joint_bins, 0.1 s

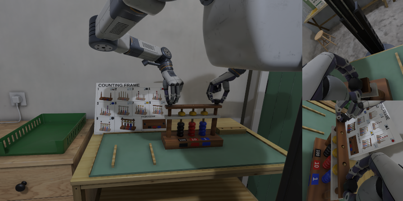R joints 73 54 -99 117 66 -39 9, 451 -114 227, -1 0 -100, 48 88 -1, 22, tips 15 28 124, 24 64 125, 6 66 126, -10 42 56, -22 42 51. L joints 73 31 -91 84 112 -90 -109, 454 114 227, 0 -1 -100, 94 35 0, 22, tips 15 -29 124, 23 -66 125, 6 -66 125, -10 -43 56, -22 -42 51. Torso joints 876. Base. Camera -254 295 411, 96 -13 -25, -13 -99 2

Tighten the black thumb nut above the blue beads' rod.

105 124 150 136 95 101 169 19 128 128 128 128 128 128 128 128 128 128 128 128 128 128 128 131 119 123 124 122 116 103 19 128 128 128 128 128 128 128 128 128 128 128 128 128 128 128 129 128 128 128
